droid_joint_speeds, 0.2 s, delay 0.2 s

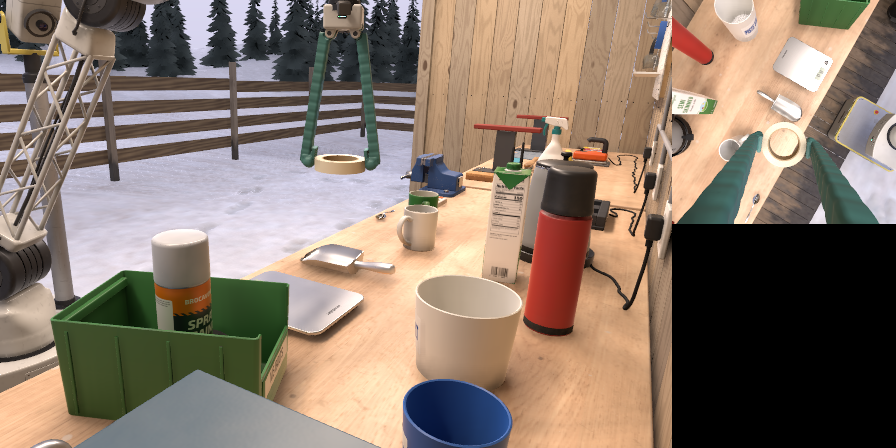R joints -24 24 61 1 95 91, 827 345 217, 0 2 -100, -92 -39 0, 110. Torso joints 169. Camera 1369 -593 385, -48 83 -28, 86 51 3

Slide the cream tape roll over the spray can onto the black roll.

[0.29, -0.05, 0.03, 0.00, 0.02, -0.29, 0.49, 0.000]
